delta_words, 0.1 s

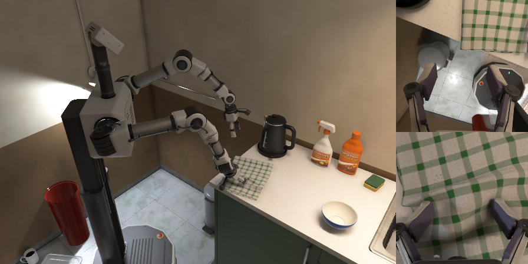R 176 1118 1281, 35 82 46, 79 0 -61, 88. L 184 952 1497, 21 97 -9, -38 0 -92, 70. Camera 1128, -2 53 85, 100 3 0

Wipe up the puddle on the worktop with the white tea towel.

R left 23 down 5 away 8 tipaway 0 close 2 L right 33 down 32 near 30 tipnear 1 cw 2 tipright 2
